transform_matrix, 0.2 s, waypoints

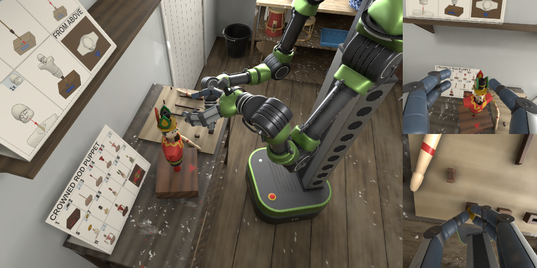R 504 -49 800, 0 0 -100, -15 -99 0, 2, tips 0 -9 145, 12 10 147, -12 11 147. L 604 262 1307, 89 -33 -31, -35 -93 -4, 68, tips 0 43 145, 12 -42 147, -12 -42 147. Base. Camera 633 793 1877, -6 -60 -80, -99 14 -4
right matrix: 0.989 -0.149 -0.003 0.504 -0.149 -0.989 0.001 -0.049 -0.003 0.000 -1.000 0.800; gripper: 0.002; thumb: 0.000 -0.009 0.145; index: 0.012 0.010 0.147; middle: -0.012 0.011 0.147
left matrix: 0.282 -0.353 0.892 0.604 -0.143 -0.935 -0.325 0.262 0.949 -0.036 -0.314 1.307; gripper: 0.068; thumb: 0.000 0.043 0.145; index: 0.012 -0.042 0.147; middle: -0.012 -0.042 0.147
base: 0.000 0.000 0.000

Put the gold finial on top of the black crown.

right matrix: 0.989 -0.149 -0.003 0.504 -0.149 -0.989 0.002 -0.048 -0.003 -0.001 -1.000 0.806; gripper: 0.000; thumb: 0.000 -0.003 0.142; index: 0.012 0.003 0.145; middle: -0.012 0.005 0.144
